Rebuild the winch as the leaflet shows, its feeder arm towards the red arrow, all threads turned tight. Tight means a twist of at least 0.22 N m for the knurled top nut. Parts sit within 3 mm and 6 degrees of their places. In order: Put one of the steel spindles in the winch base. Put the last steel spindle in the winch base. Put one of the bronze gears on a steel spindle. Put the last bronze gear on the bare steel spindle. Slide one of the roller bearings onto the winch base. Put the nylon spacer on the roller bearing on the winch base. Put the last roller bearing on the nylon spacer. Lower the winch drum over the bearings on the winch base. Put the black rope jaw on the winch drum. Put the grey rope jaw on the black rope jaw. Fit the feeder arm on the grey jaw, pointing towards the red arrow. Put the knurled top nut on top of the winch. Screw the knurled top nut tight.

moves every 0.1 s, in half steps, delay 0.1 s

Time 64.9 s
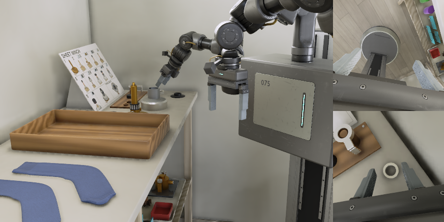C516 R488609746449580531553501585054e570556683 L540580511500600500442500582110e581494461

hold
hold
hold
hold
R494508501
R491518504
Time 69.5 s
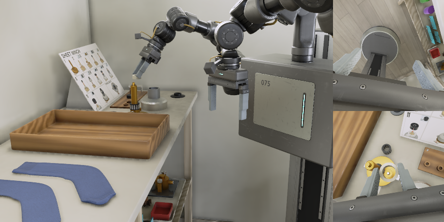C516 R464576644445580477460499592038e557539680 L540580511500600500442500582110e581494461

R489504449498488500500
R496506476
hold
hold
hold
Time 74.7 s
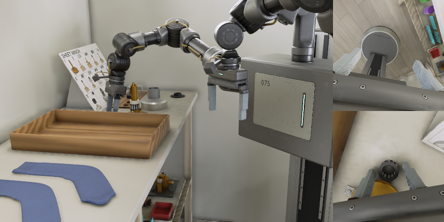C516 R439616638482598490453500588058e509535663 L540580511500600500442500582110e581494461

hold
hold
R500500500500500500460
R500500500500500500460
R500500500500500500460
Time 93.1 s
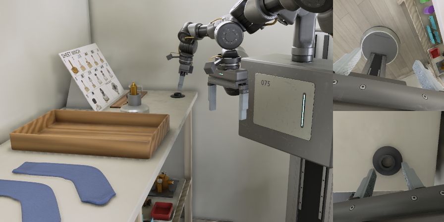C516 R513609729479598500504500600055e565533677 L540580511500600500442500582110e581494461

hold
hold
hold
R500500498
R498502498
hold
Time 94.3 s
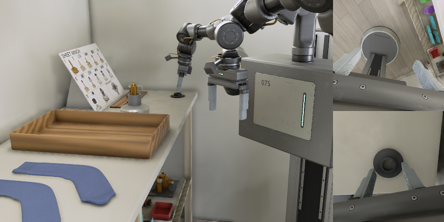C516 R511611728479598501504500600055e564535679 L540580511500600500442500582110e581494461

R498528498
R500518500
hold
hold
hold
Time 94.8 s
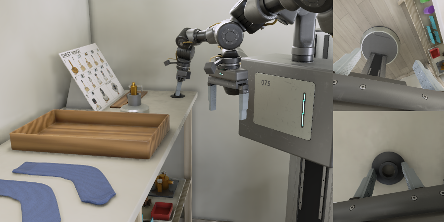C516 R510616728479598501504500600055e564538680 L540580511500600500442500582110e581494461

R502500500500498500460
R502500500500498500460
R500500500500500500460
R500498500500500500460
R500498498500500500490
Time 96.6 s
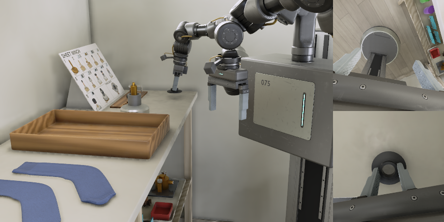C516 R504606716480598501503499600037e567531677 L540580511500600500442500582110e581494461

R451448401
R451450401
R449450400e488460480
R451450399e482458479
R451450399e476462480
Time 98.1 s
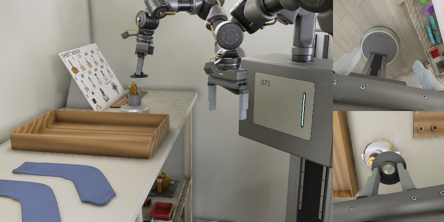C516 R466574641480598501503500600037e540506659 L540580511500600500442500582110e581494461

R480518459
R493518483
hold
hold
hold
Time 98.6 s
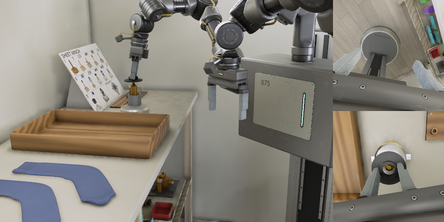C516 R463576636479598500503500600037e536507658 L540580511500600500442500582110e581494461

R500498500
R500506502
R500518502
R502526500
R500524500
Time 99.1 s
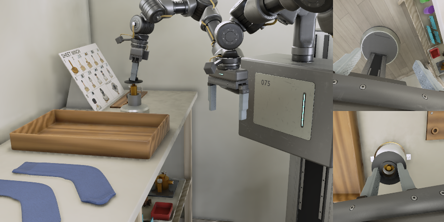C516 R463578636479598500503500600037e536508659 L540580511500600500442500582110e581494461

R500522500
R502522500
R502530500
R500542500
R500542500
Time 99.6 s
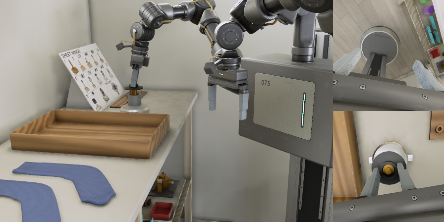C516 R463586636479598501503500600037e534513662 L540580511500600500442500582110e581494461

R500530500
R500512500
hold
hold
hold
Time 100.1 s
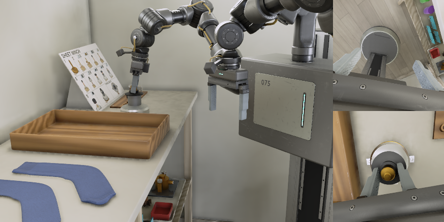C516 R463590636479598501503500600037e533515663 L540580511500600500442500582110e581494461

R500502500500500500510
R500502500500500500507
hold
hold
R502496500500500500510
R502482500
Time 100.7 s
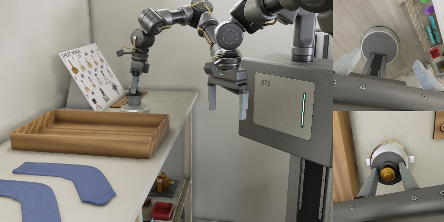C516 R463591636479598501503500600044e533515663 L540580511500600500442500582110e581494461

R497468496
R481456485500504502500
R460454471501508504510
R431458458501512506500
R409464456501516508500
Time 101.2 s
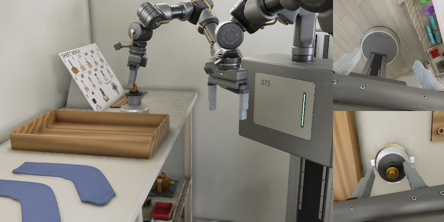C516 R458582632478597502507500600064e528509656 L540580511500600500442500582110e581494461

R394472463500518510500
R387476470500518510500
R385482480502516512500
R384488487502516512500
R381496495502518512500
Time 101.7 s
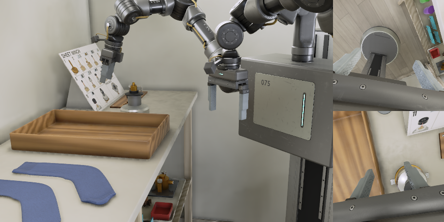C516 R431576625471595507521500598064e508505639 L540580511500600500442500582110e581494461

R381504504502518510500
R382516511504518509500
R386528519504518511500
R395544527504518511500
R407558535504518511500
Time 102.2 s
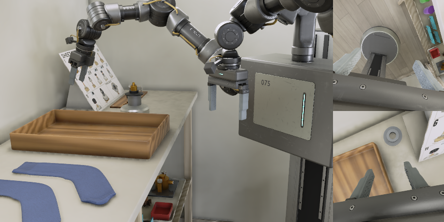C516 R402580626466593514536500593064e488514621 L540580511500600500442500582110e581494461

R424574542504516511500
R439586546504516511500
R460590546504516509500
R475586541503514508500
R488572533503512506500
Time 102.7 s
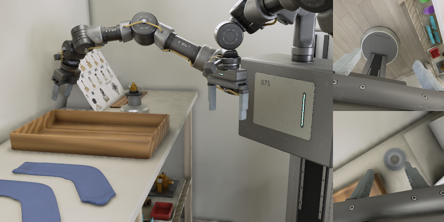C516 R387597635462590521548500588064e478528618 L540580511500600500442500582110e581494461

R494554523503508506500
R501530514
hold
hold
R500498500
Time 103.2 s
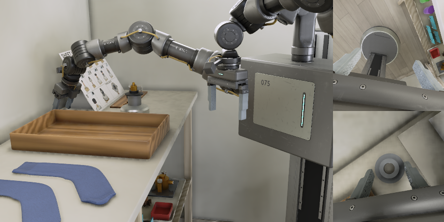C516 R385609641460588525553500585064e476535621 L540580511500600500442500582110e581494461

hold
hold
R496506501
R491514504
R491526504
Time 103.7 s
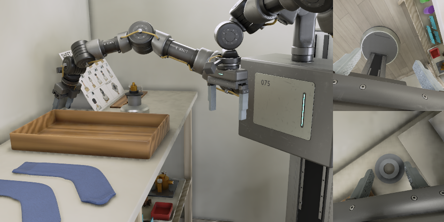C516 R385610641460588525553500585064e475536620 L540580511500600500442500582110e581494461

R494532501
R498528500
R500516500
hold
R502500498
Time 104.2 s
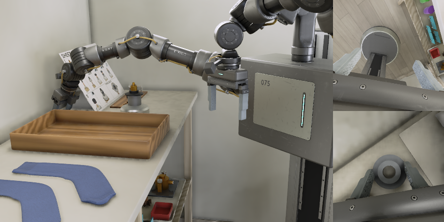C516 R384616641460588525553500585064e474540620 L540580511500600500442500582110e581494461

R502500500500500500460
R500500500500500500460
R500500500500500500460
R500500498500500500460
R500500500500500500490
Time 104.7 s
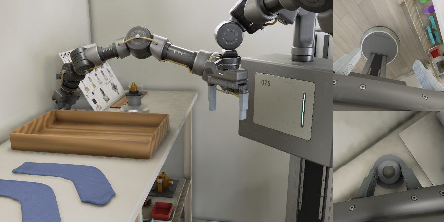C516 R384616641460588525553500585047e474540620 L540580511500600500442500582110e581494461

R500500500500500500490
R500500500500500500490
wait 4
R500486500
R500470500
R502452500
R505444495
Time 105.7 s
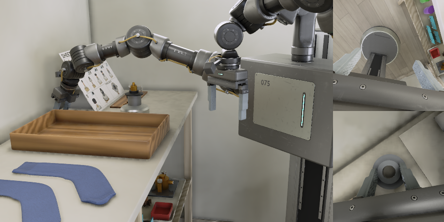C516 R384611641460588525553500585046e474537619 L540580511500600500442500582110e581494461

R523438480500492500500
R542434462500484500500
R567436453500476500500
R585440452500474500500
R596446456500472498500
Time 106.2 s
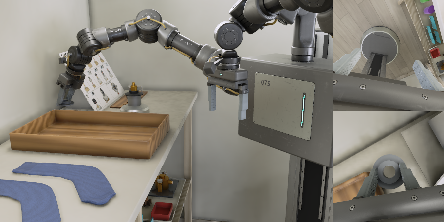C516 R395596633456588519540500591046e487521629 L540580511500600500442500582110e581494461

R599452462500472498500
R604456469500470498500
R607458474500470498500e585476574
R608458480500472498500
R609460484500472498500
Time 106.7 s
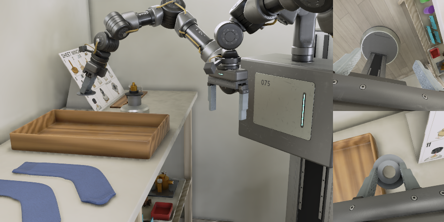C516 R421584625453588508517500599046e508512647 L540580511500600500442500582110e581494461

R612464492500472498500
R614466500500472498500
R613468508500472498500
R611472518500470498500
R604482534500472498500
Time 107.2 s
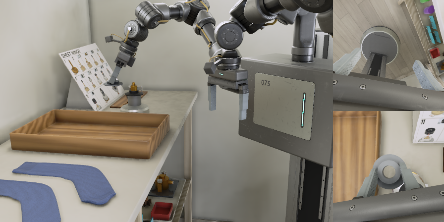C516 R449576626452588496492500600046e533513662 L540580511500600500442500582110e581494461

R590492547500474498500
R560502548500482498500
R532508541500488498500
R511508524
R502502510
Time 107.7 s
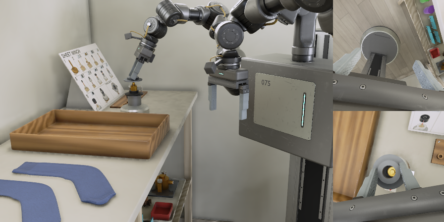C516 R462576635454588489477501597046e550520671 L540580511500600500442500582110e581494461

hold
hold
hold
R502514500
R502526500502500500500
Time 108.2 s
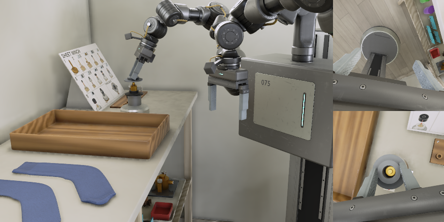C516 R462576636454588489478500597046e550519670 L540580511500600500442500582110e581494461

R500528500
R500522500
R502524500
R502528500
R500526500
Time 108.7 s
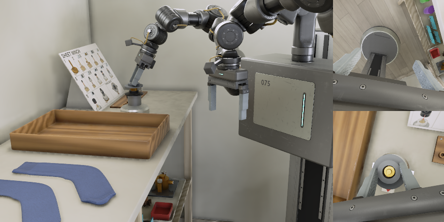C516 R463584636454588490478500597046e549523673 L540580511500600500442500582110e581494461

R500520500
hold
hold
hold
R500500500500500500510
R500500500500500500508
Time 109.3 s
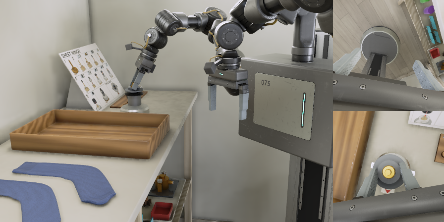C516 R463586636454588490478500597046e548525673 L540580511500600500442500582110e581494461

hold
hold
R502498500500500500510
R511486502
R518474507
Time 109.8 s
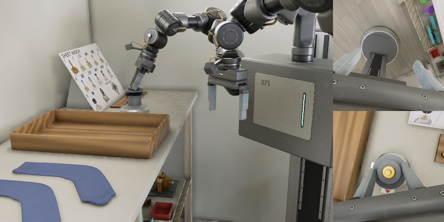C516 R463586636454588490478500597054e549524673 L540580511500600500442500582110e581494461

R522466522500502502500
R518468545498506502500
R508482578499512504500e539520513
R497498604499516504500e528540521
R489512618499518504500e520542521
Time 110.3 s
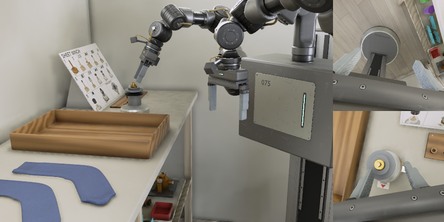C516 R466580647452587492483500599064e558527675 L540580510500600500442500582110e581494461

R485518619501518504500
R483520619501518506500
R483520617501518506500
R483522619501518506500
R481524619501518506500
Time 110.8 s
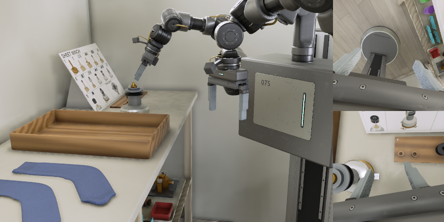C516 R463585677448585498498501600064e560533678 L540580511500600500442500582110e581494461

R481524617501518506500
R481524617503518506500
R481526619503520506500
R481526617503520506500
R481526617503518506500
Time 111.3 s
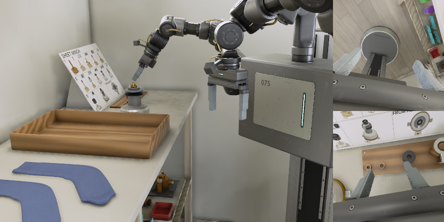C516 R459590703445583506512500599064e556537679 L540580511500600500442500582110e581494461

R481526617503518506500
R480526615503518506500
R481526609503518506500
R485520584503512504500
R490512557502508502500
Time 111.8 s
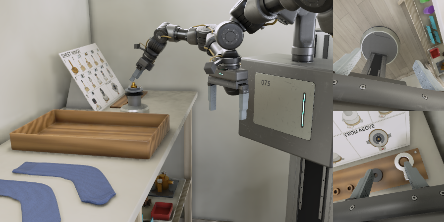C516 R454598734443580516527500596064e539543679 L540580511500600500442500582110e581494461

R495504527
R498500509
hold
R500500500
hold
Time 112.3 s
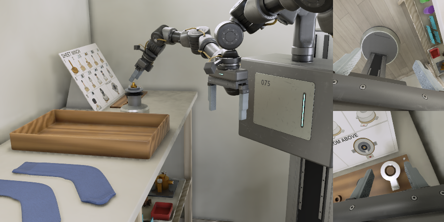C516 R453599740443580518530500596064e535544679 L540580511500600500442500582110e581494461

R498504500
R494510501
R492522503
R492532503
R496532501
